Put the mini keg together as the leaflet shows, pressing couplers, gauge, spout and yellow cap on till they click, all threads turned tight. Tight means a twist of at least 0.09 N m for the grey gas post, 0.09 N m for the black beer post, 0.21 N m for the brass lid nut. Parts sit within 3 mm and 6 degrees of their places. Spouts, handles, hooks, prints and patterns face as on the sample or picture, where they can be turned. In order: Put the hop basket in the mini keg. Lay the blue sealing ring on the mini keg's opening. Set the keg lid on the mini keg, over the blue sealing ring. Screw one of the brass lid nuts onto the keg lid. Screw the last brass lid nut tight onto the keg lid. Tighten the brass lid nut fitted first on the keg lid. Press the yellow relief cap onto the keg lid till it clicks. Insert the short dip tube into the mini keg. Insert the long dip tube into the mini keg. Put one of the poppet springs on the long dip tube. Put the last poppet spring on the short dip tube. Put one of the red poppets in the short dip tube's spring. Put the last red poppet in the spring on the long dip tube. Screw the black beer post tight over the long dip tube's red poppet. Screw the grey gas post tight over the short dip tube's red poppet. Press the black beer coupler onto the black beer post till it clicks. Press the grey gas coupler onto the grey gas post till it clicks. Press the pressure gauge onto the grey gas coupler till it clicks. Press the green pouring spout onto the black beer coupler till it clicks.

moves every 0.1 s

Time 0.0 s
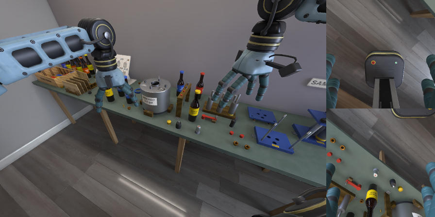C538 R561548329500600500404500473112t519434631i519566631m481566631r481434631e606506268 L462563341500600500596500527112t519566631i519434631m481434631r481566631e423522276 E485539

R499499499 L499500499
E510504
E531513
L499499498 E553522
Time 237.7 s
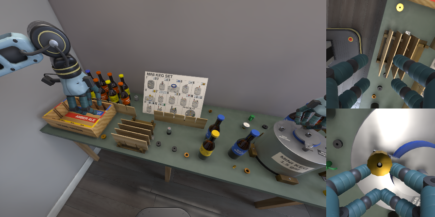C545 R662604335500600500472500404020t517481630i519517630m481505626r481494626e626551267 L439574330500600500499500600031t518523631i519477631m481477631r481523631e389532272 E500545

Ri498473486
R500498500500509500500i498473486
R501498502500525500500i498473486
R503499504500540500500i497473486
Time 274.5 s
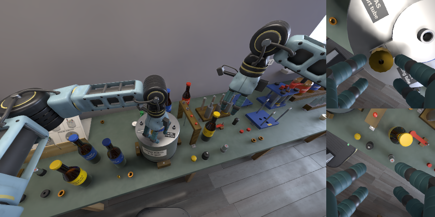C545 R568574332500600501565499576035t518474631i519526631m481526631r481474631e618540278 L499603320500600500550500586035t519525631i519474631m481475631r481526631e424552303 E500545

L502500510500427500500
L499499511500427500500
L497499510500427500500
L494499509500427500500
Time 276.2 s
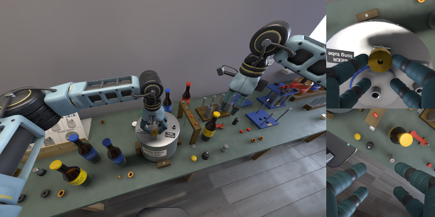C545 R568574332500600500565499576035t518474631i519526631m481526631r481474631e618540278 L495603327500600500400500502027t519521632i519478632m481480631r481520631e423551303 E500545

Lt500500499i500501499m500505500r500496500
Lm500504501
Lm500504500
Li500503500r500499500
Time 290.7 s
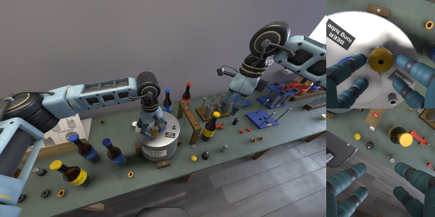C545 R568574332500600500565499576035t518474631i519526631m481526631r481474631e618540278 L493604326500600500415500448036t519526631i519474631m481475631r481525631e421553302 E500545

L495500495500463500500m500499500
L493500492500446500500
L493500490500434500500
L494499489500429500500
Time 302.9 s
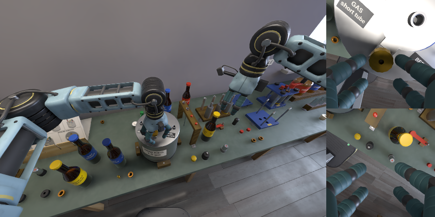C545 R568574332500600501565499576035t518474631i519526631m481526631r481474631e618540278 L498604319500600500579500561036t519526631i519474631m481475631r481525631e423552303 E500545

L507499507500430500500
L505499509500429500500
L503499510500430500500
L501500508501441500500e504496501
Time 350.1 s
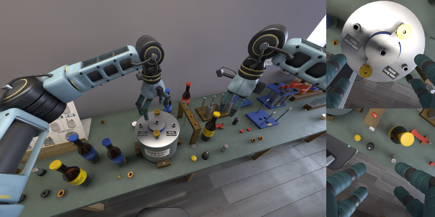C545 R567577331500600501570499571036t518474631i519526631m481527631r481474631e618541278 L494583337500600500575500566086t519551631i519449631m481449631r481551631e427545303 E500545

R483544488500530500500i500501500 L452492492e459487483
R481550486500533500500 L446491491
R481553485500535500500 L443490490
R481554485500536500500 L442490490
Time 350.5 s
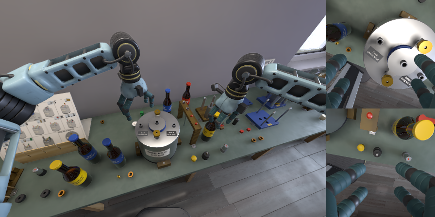C545 R561593328501600500591499541037t518474631i519527631m481527631r481474631e619546278 L477580334501600501575499566086t519551631i519449631m481449631r481551631e412542297 E500545

R481554485500537500500 L442490491
R481554485500537501500 L442490490
R481553485500536501500e495516508 L443490490
R481554485500536501500e492514510 L444490490
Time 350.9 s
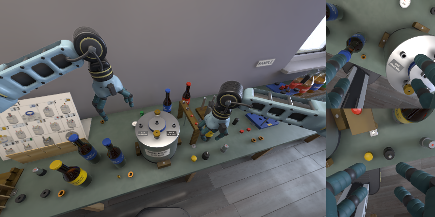C545 R556610324501600500600499504037t518474631i519527631m481527631r481474631e618551280 L460577332501600501575499566086t519551631i519449631m481449631r481551631e398543287 E500545

R482554485501536500500e490518511 L446491491
R482554485501537500500e490520511 L455492492
R482553485501537500500 L465493494
R482552486500536501500 L479496496
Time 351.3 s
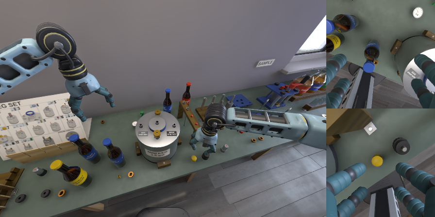C545 R549631318501600500590499457037t518474631i519527631m481527631r481474631e615558284 L442574329501600500575499566086t519551631i519449631m481449631r481551631e390544278 E500545

R483550487500534501500
R486543488501529501500
R489533490501523500500 L500499499
R494520493501514500500
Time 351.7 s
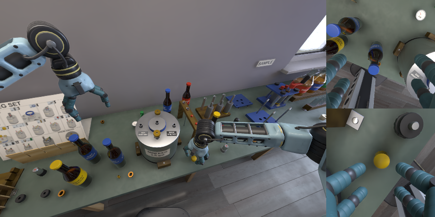C545 R543646315500600500569500428037t518474631i519527631m481527631r481474631e610566287 L439574329500600500575500566086t519551631i519449631m481449631r481551631e389544276 E500545

hold
R499502499
hold
hold
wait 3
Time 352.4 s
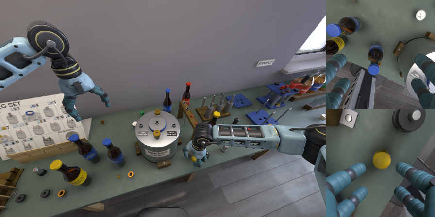C545 R542649314500600500565500424037t518474631i519527631m481527631r481474631e609567287 L439574329500600500575500566086t519551631i519449631m481449631r481551631e389544276 E500545

L501500499
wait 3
R501506498
R502513498
R502516498
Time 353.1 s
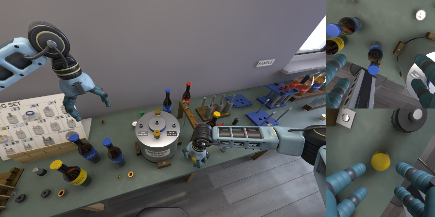C545 R543651314500600500565500424037t518474631i519527631m481527631r481474631e609568287 L439574329500600500575500566086t519551631i519449631m481449631r481551631e389544276 E500545

R501515499500501500500
R501514499
R500512499
R500508499500500500500
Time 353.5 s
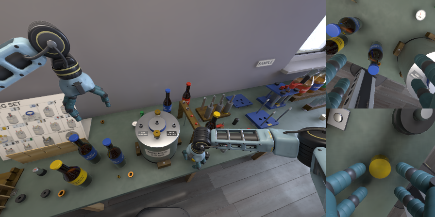C545 R543656314500600500565500424037t518474631i519527631m481527631r481474631e608570287 L439574329500600500575500566086t519551631i519449631m481449631r481551631e389544276 E500545

hold
hold
R501500499
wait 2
Rt500506500i500495500m500494500r500506500
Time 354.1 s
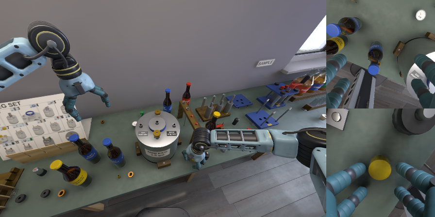C545 R543657314500600500565500424037t518474631i519527631m481527631r481474631e608571287 L439574329500600500575500566086t519551631i519449631m481449631r481551631e389544276 E500545

hold
Rt500506500i500495500m500494500r500506500
Rt500506500i500495500m500494500r500506500
Rt500506500i500495500m500494500r500506500
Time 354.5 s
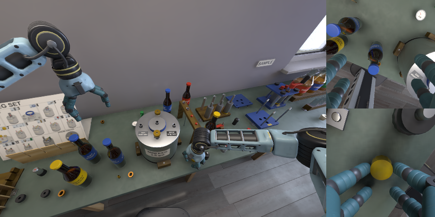C545 R543657314500600500565500424025t518481632i519522632m481519631r481481631e608571287 L439574329500600500575500566086t519551631i519449631m481449631r481551631e389544276 E500545

Rt500501500i500499500m500494500r500506500
Rm500494500r500506500
Ri500499499m500494500r500506500
Rt500500499m500494500r500506500
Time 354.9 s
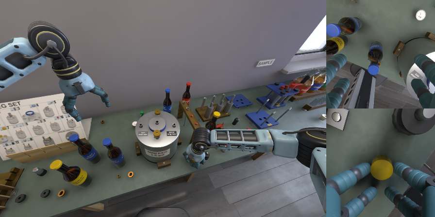C545 R543657314500600500565500424026t518481632i519523632m481512631r481488631e608571287 L439574329500600500575500566086t519551631i519449631m481449631r481551631e389544276 E500545

Rm500494500r500506500
Rm500494500r500506500
Rm500494500r500505500
Rt500507498i500490497m500492496r500508496
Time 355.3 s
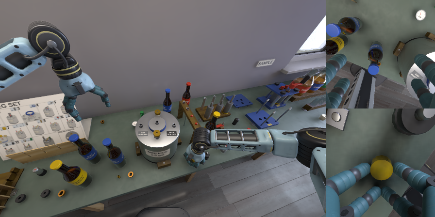C545 R543657314500600500565500424026t518480631i519522631m481507632r481493632e608571287 L439574329500600500575500566086t519551631i519449631m481449631r481551631e389544276 E500545

Rt500513495i500480493m500483490r500517490
Rt500518493i500473489m500477485r500523485
hold
Ri500474489r500522486
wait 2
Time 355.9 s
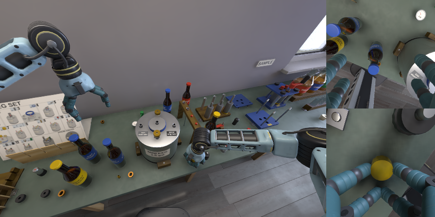C545 R543657314500600500565500424022t518483630i519520631m481505630r481495630e608571287 L439574329500600500575500566086t519551631i519449631m481449631r481551631e389544276 E500545

R500487499
R500473499
R500456499e508479499
R500446499
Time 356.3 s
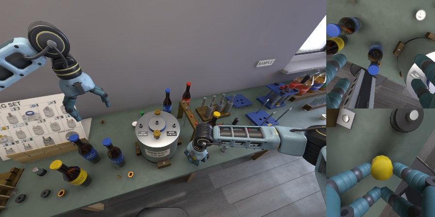C545 R543649313500600500565500424022t518483630i519520631m481505630r481495630e610568287 L439574329500600500575500566086t519551631i519449631m481449631r481551631e389544276 E500545

R500439500
R500437499
R500436499
R500435499
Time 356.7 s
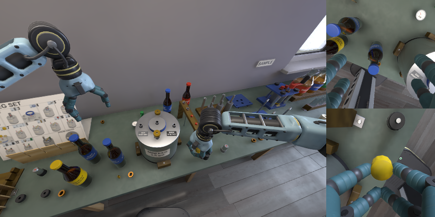C545 R543626314500600501565501424022t518483630i519520631m481505630r481495630e613559286 L439574329500600500575500566086t519551631i519449631m481449631r481551631e389544276 E500545

R500435499
R500435499e501474499
R500436499e501472499
R500438499
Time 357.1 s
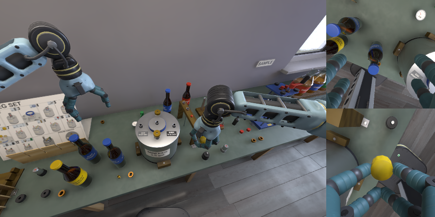C545 R543607314500600501565500424022t518483630i519520631m481505630r481495630e614551285 L439574329500600500575500566086t519551631i519449631m481449631r481551631e389544276 E500545

R500447499
R500458499
R500474499
hold
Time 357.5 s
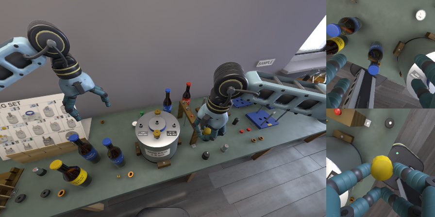C545 R543590314500600500565500424022t518483630i519520631m481505630r481495630e613544285 L439573329500600500575500566086t519551631i519449631m481449631r481551631e389544276 E500545

hold
hold
hold
B501500505
B505501518
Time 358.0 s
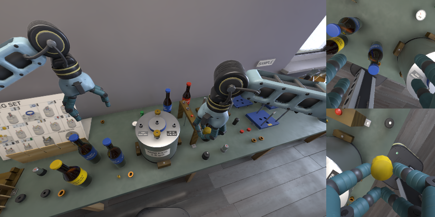C545 R543590314500600500565500424022t518483630i519520631m481505630r481495630e613544285 L439573329500600500575500566086t519551631i519449631m481449631r481551631e389544277 E500545

R500500499 B510503535
B514504550
L498501501 B516505559
B516505559
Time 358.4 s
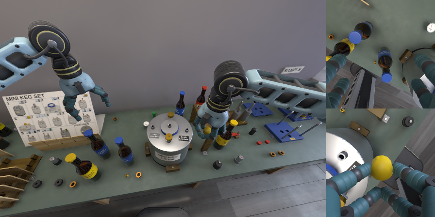C545 R543590314500600500565500424022t518483630i519520631m481505630r481495630e613544285 L439574329500600500575500566086t519551631i519449631m481449631r481551631e389544276 E500545

B514504552
B510503539
B505502521
hold
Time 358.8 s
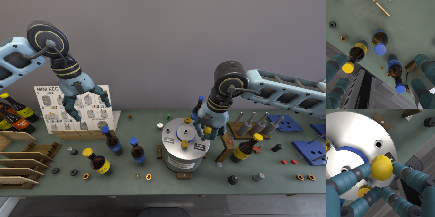C545 R543590313500600500565499424022t518483630i519520631m481505630r481495630e614544284 L440574328501600500575500566086t519551631i519449631m481449631r481551631e390544276 E500545

hold
hold
hold
hold
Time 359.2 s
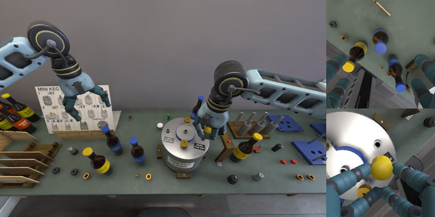C545 R543590314500600500565500424022t518483630i519520631m481505630r481495630e613544285 L439573329500600500575500566086t519551631i519449631m481449631r481551631e389544277 E500545

hold
hold
hold
R493501503500507500500
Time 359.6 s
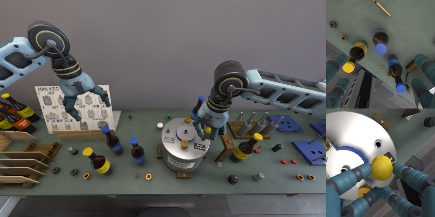C545 R543590314500600500565500424022t518483630i519520631m481505630r481495630e613544285 L440573329500600500575500566086t519551631i519449631m481449631r481551631e389544276 E500545

R485504509499514500500
R474507516499523500500
R467508520499530500500
R463509522499534500500
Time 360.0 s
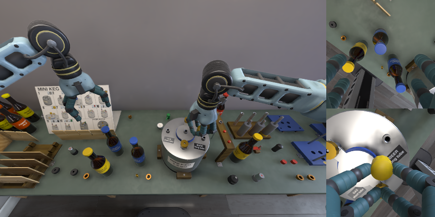C545 R536592318500600498546498411022t518483630i519520631m481505630r481495630e606544291 L440573329500600500575500566086t519551631i519449631m481449631r481551631e389544276 E500545

R464510521499534501500
R473513515500526501500
R484514509500516501500
R493511503
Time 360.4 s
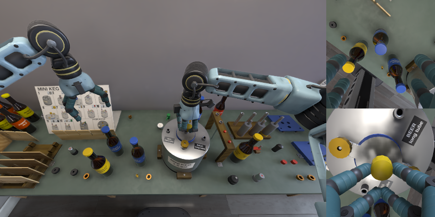C545 R526596324499600497515497401022t518483630i519520631m481505630r481495630e597545297 L440573329500600500575500566086t519551631i519449631m481449631r481551631e390544276 E500545

hold
hold
hold
Rt500515494i500473488
hold
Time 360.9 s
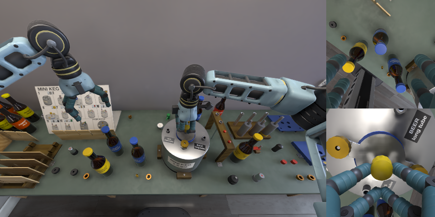C545 R525598325499600497513498401022t518483630i519520631m481505630r481495630e597545298 L440573329500600500575500566086t519551631i519449631m481449631r481551631e390544276 E500545

R501502499
R500506500501501500500
R500509500
R500510500
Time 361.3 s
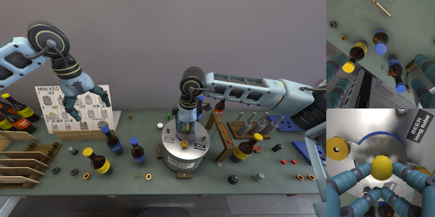C545 R525600325499600498512498401022t518483630i519520631m481505630r481495630e597546298 L440573329500600500575500566086t519551631i519449631m481449631r481551631e389544276 E500545

R500508499
hold
hold
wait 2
Rt500524489i500462478m500468475r500532475
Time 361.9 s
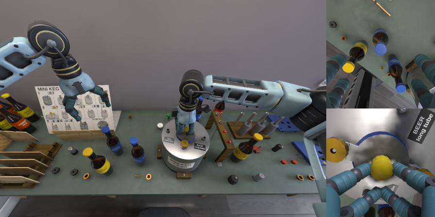C545 R525602325499600498512498401022t518483630i519520631m481505630r481495630e597547298 L440573329500600500575500566086t519551631i519449631m481449631r481551631e389544276 E500545

Rt500530484i500455468m500461465r500539465
Rt500531483i500454467m500461464r500539464
Rm500461464
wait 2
R501504499
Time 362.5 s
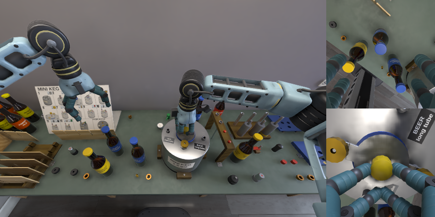C545 R525602325499600498512498401020t518483630i519520631m481505630r481496630e597547298 L440573329500600500575500566086t519551631i519449631m481449631r481551631e389544276 E500545

R501507499499500501500
R501510499
R501511499
R501511499500500500500
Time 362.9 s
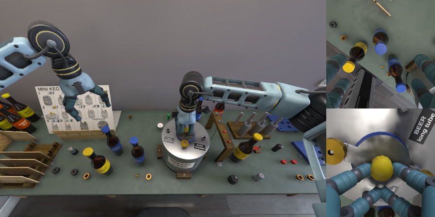C545 R525603325498600498512498401020t518483630i519520630m481505630r481496630e597548298 L440573329500600500575500566086t519551631i519449631m481449631r481551631e390544277 E500545

Rt500531482i500455468
hold
hold
R501511499
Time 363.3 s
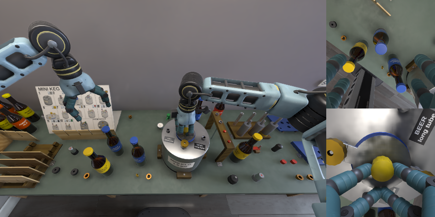C545 R525604326499600498512498401020t518484629i519520630m481505630r481496630e597548299 L440574329500600500575500566086t519551631i519449631m481449631r481551631e390544277 E500545

R501514498
hold
R501513498
hold
hold
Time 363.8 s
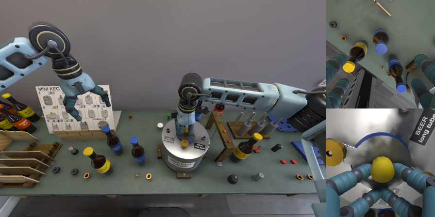C545 R525604326500600498512498401020t518484629i519520630m481505630r481496630e596548299 L440574329500600500575500566086t519551631i519449631m481449631r481551631e390544277 E500545

R501507498t500525488i500460477m500465472r500535472
R501502498t500520492i500467484m500472480r500528480
R501498498t500514495i500475490m500479487r500521487
R501496498t500509498i500483495m500487493r500513493
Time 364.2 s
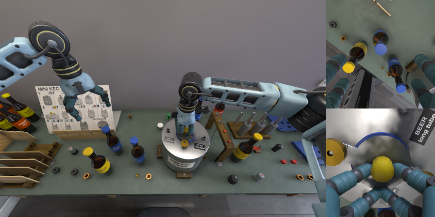C545 R525604325500600498512498401021t518484629i519521630m481505630r481495630e597548299 L440573329500600500575500566086t519551631i519449631m481449631r481551631e390544277 E500545

R501495498t500506499i500487496m500490495r500510495
R501495498t500505499i500489497m500493496r500507496
Rt500504499i500491498m500495497r500506497
Ri500493498m500496498r500504498
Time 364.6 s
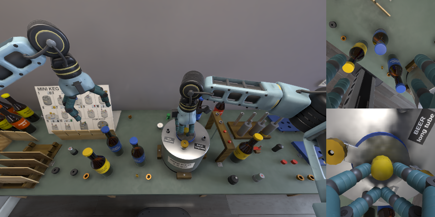C545 R525603325498600497512498401023t518482630i519521631m481506630r481494630e597548298 L440573328500600500575500566086t519551631i519449631m481449631r481551631e390544276 E500545

R500497499t500503500i500494499m500497499r500503499
Ri500495498
Ri500495499m500497499r500502499
Rt500503499i500496499m500498499
Rt500501500i500498500m500499500r500501500
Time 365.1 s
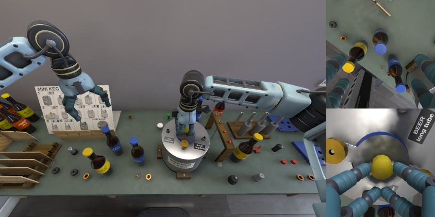C545 R525602325498600497512498401025t518481631i519522632m481507631r481493630e597547298 L440573328500600500575500566086t519551631i519449631m481449631r481551631e389544276 E500545

Rt500500499i500499500m500499500r500501500
Rt500498500i500502500m500502500r500498500
Rt500496500i500504500m500504500r500496500
Rt500490500i500510499m500516500r500484500
Rt500492500i500507499m500518500r500482500
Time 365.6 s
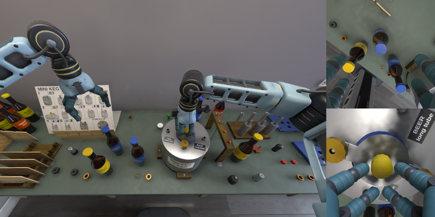C545 R525602325498600497512498401034t518476631i519527632m481512631r481488631e597547298 L440573329500600500575500566086t519551631i519449631m481449631r481551631e390544276 E500545

Rt500496500i500502499
Ri500497500r500492500
Rt500501500
hold
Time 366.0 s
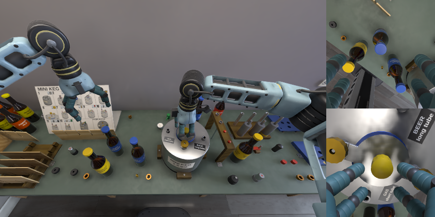C545 R525602325498600497512498401039t518473631i519528631m481526631r481474631e597547298 L440573329500600500575500566086t519551631i519449631m481449631r481551631e389544276 E500545

hold
hold
R501488499
R503478500500502500500t500505500i500495500m500496500r500505500e501488498
R515473509500510500500
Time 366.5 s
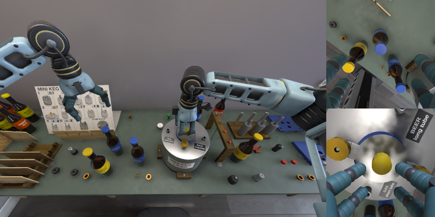C545 R525598325498600498511498401033t518475631i519525631m481525631r481476631e597546298 L440573329500600500575500566086t519551631i519449631m481449631r481551631e390544276 E500545

R528475520501519500500t500504500m500496500
R541482530501527500500t500502499i500497499
R549489536501532499500t500501500i500499500m500501500
R553493538500535499500m500499500
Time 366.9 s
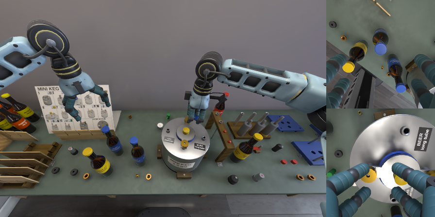C545 R536592334498600499484498401027t518478631i519522631m481523631r481478631e602543294 L440573329500600500575500566086t519551631i519449631m481449631r481551631e390544276 E500545

R553495538500535499500
R553495538501536499500
R553495539501536498500
R553496539501536498500
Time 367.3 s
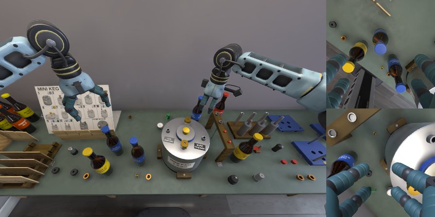C545 R557590349498600499441498419027t518478631i519522631m481522631r481479631e606543291 L440573329500600500575500566086t519551631i519449631m481449631r481551631e389544276 E500545

R552500538500535498500
R549510536501533498500
R545522532501530498500
R534536525501523499500
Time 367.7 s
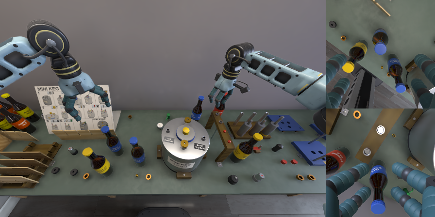C545 R573594361499600499415499447027t518478631i519522631m481522631r481479631e606544292 L440573328500600500575500566086t519551631i519449631m481449631r481551631e389544276 E500545

R524545516501516499500
R513543509501509499500
R505536503
R501522500
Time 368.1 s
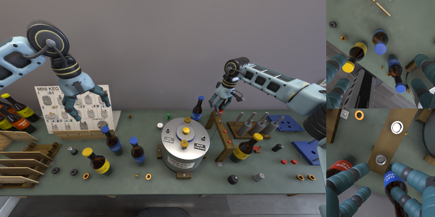C545 R577608365500600500410500457027t518478631i519522631m481522631r481479631e605550293 L440573328500600500575500566086t519551631i519449631m481449631r481551631e389544276 E500545

hold
hold
hold
hold
R499507500e496499503
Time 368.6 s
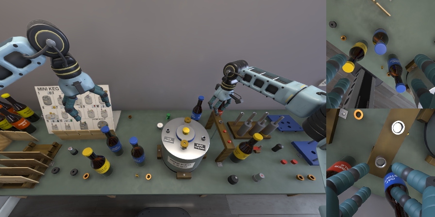C545 R577609365500600500410500457027t518478631i519522631m481522631r481479631e605551293 L440573328500600500575500566086t519551631i519449631m481449631r481551631e389544276 E500545

R499515500
R499518500
R499516499
R500510499
